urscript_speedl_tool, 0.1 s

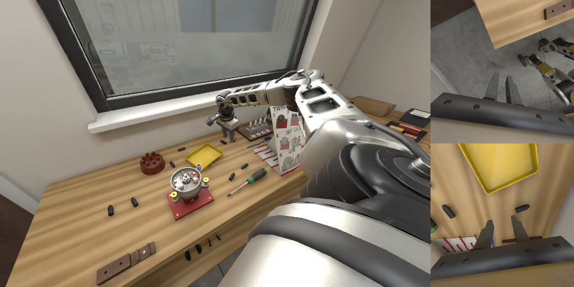R 67 424 593, 13 99 12, -61 -1 79, 38. L -418 319 -93, 0 100 0, 100 0 -7, 16. Base. Head -45 38. Camera 505, 0 61 79, 100 0 0

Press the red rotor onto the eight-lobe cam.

speedl(in_tool([-0.150, 0.067, 0.092, -0.06, -0.17, -0.45]), a=5) # right
rq_move(167) # right
speedl(in_tool([0.000, 0.000, 0.000, 0.00, 0.00, 0.00]), a=5) # left
rq_move(218) # left
set_base([0.000, 0.000, 0.00])
set_head([0.00, 0.00])
